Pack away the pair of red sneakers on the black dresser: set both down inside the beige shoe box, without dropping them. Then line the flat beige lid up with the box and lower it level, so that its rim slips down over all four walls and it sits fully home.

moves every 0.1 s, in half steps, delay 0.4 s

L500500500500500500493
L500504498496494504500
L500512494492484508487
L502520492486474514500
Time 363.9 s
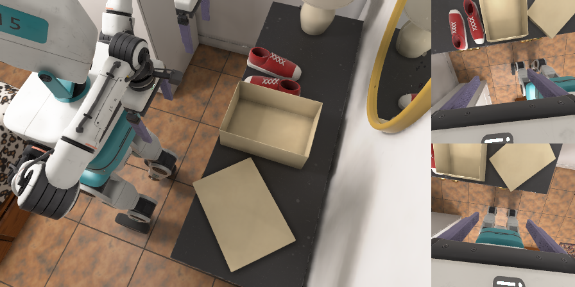C565 R454685356500600500466500406128e420635291 L479684429500600500466500406128e431635484

L504524490481464517493
L508526488481460517500
L512524488482458515493
L514522488479458517500
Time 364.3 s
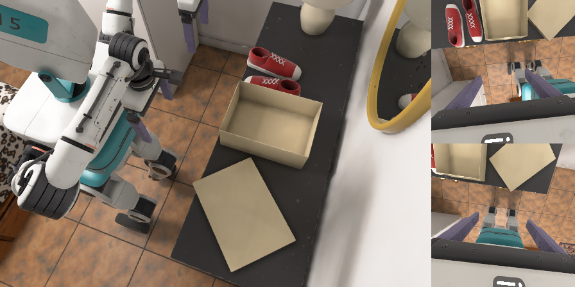C565 R454685356500600500466500406128e420635291 L479686428495600494477492403115e432637485

L516520489479458517494
L520520489482460515500e501520516
L522520489482460515493e500518514
L522520487481458517500
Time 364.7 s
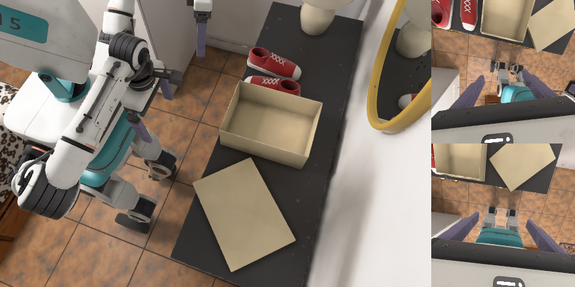C565 R454685356500600500466500406128e420635291 L481691426486596476510477403101e434642489

L526520489481458517500
L528518489481460517500
L528518487481460519500
L528518487481460519500
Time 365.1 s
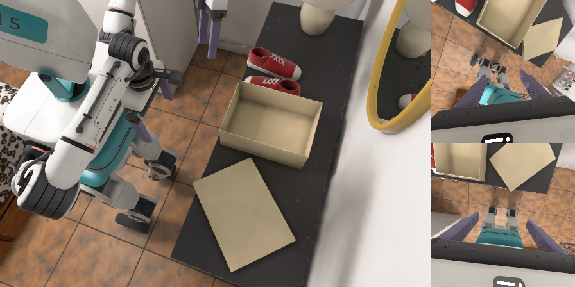C565 R454685356500600500466500406128e420634291 L486696423485589458543467416088e434647493

L530516487481460519500
L530516487481460521500e498520510
L532516485479462521500e498518510
L532516485479462521500e498518510
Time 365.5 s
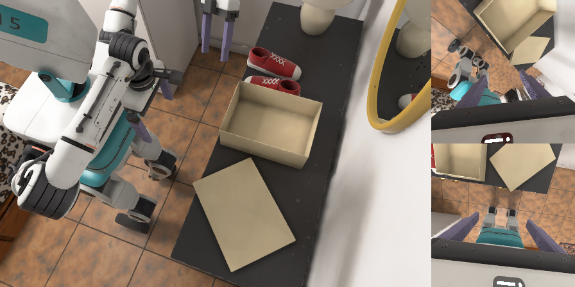C565 R454685356500600500466500406128e420634291 L493700420489578439574466442088e435653497

L532516485479462523500
L532514485479462523500
L532514487479464523500
L534514487479464523500
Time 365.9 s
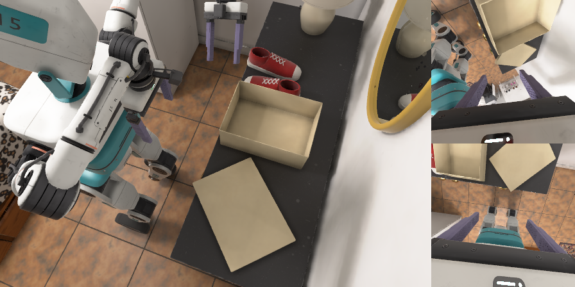C565 R454685356500600500466500406128e420634291 L499703417495568427590472468088e435658499

L536512489479462523500
L536512493479462523500
L536512495479464523500
L540512497479464523500
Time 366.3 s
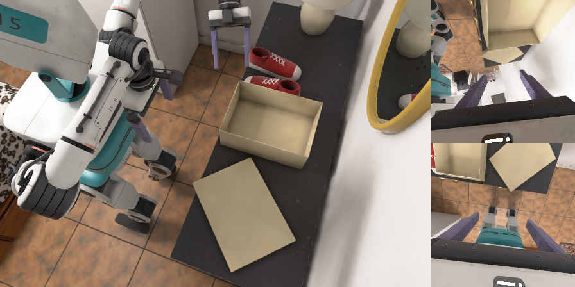C565 R454685356500600500466500406128e420635291 L507707414506555417599487498088e435662501

L542512501481462525500
L542512503481462525500e498498500
L542514505479462523500e498504502
L542516509479462521500e500508502
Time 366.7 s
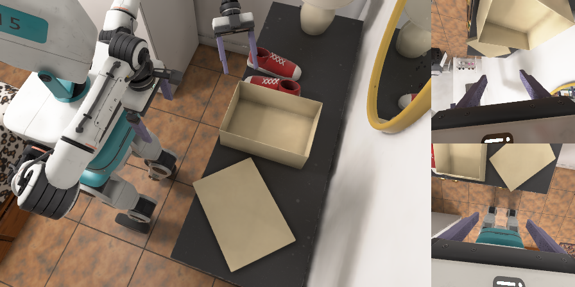C565 R454685356500600500466500406128e420635291 L515709413521544413596507527088e434664502

L542514511481462523500e500506502
L544514511481462523500e500510504
L542518511479462523500e504516504
L540518513479464523500
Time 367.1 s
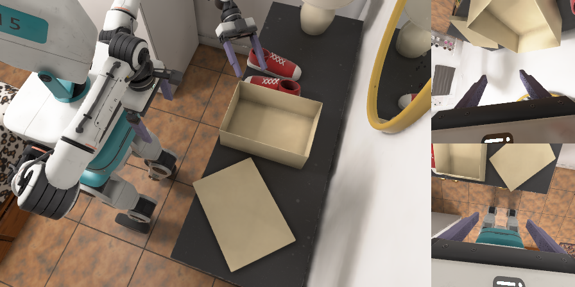C565 R454685356500600500466500406128e420635291 L524712414538536415581531549088e434665502

L540518515479464523500
L538518513479462523500
L536520511479464525500
L534520511477464525500
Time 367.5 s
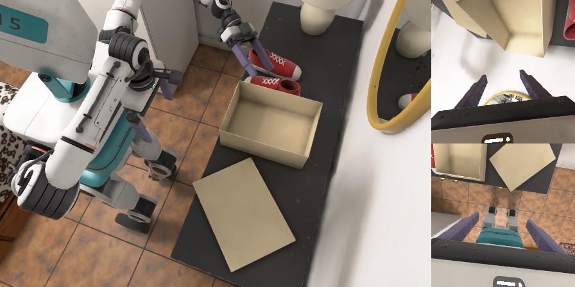C565 R454685356500600500466500406128e420634291 L533716417555532423557552563088e435668503

L534520513477464523500
L530518513477464523500
L528520513477466525500
L526520513477466525500
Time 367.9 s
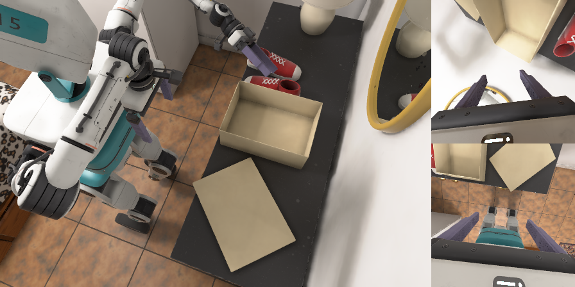C565 R454685356500600500466500406128e420634291 L542721420570532437523574564088e437673504

L524520515477464525500
L522518515477464525500
L522518515477466523500
L519520517477466523500
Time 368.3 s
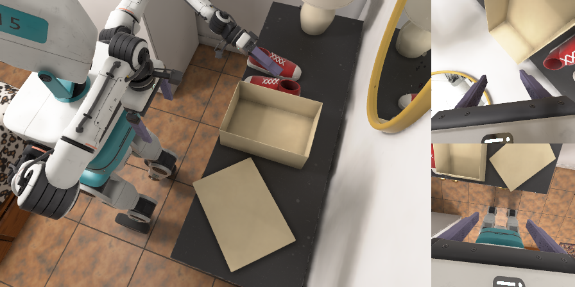C565 R454685356500600500466500406128e420634291 L548725423579537450492585552088e440680504

L517518519475464523500
L513518520475464525500
L513518520477466525500
L511518520477466523500
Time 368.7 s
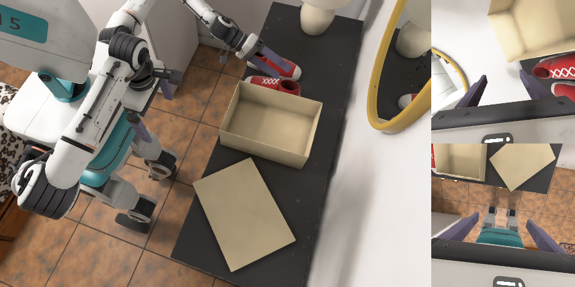C565 R454685356500600500466500406128e420634291 L553730426582544465465589530088e444688503

L509520522477464523500
L509518524477464525500
L507520522477464525500
L505518520479464525500
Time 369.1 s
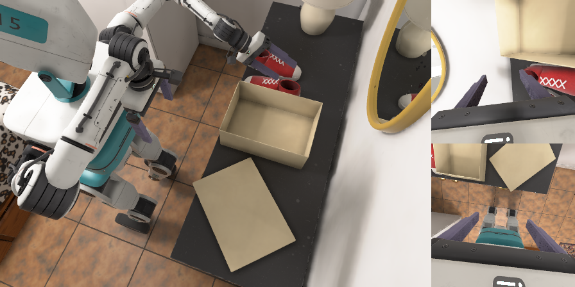C565 R454685356500600500466500406128e420634291 L555733430581553476446584505088e448697501

L503518520479466525500
L501518518479466525500
L499518516479464525500
L500516514479464527500
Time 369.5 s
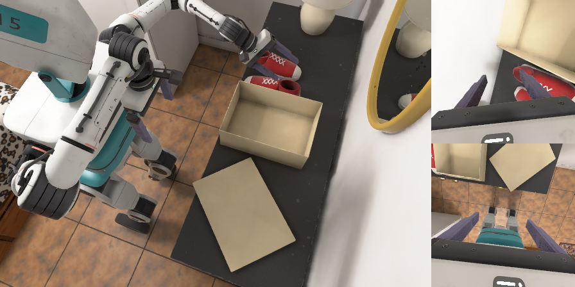C565 R454685356500600500466500406128e420634291 L557738436573567488433568471088e453705496

L498514514479466527500
L496512510481466527500
L494510508481464527500
L494510506481464527500
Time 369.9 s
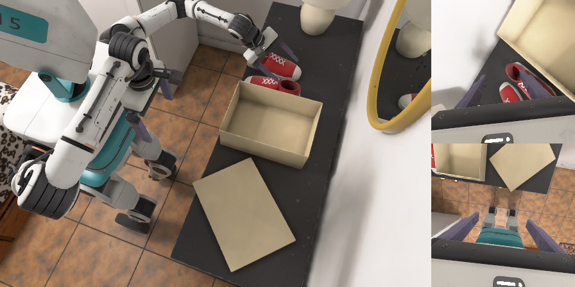C565 R454685356500600500466500406128e420634291 L557742439561579494433547443088e460710490

L494510506481466527500
L492510506481466527500
L492508504483464527500
L492506502485468526500
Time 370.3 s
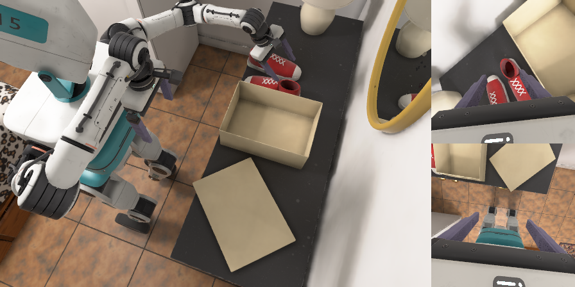C565 R454685356500600500466500406128e420634291 L555744441544590495443523421088e467713483

L494506502489476520500
L496504502494486510500
hold
hold
